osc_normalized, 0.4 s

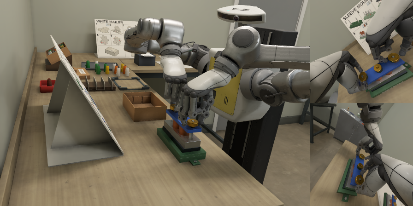R 497 248 111, 0 0 -100, 31 95 0, 20, tips 14 25 134, 17 76 135, 7 47 80, -11 43 72. L 504 362 110, 0 0 -100, -100 3 0, 18, tips 15 -27 133, 16 -76 135, 7 -47 80, -11 -43 71. Base. Camera 882 892 388, -41 -84 -35, -91 41 8

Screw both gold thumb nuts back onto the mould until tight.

[0.003, -0.002, -0.001, 0.000, 0.000, 0.000, 1.00, 0.013, 0.089, -0.023, 0.012, -0.087, -0.025, -0.001, 0.001, -0.018, 0.000, 0.001, -0.018, 0.000, 0.000, 0.000, 0.000, 0.000, 0.000, 0.64, 0.000, 0.000, 0.000, 0.005, 0.037, 0.000, 0.000, 0.000, 0.000, 0.000, 0.000, 0.000, 0.000, 0.000, 0.000]
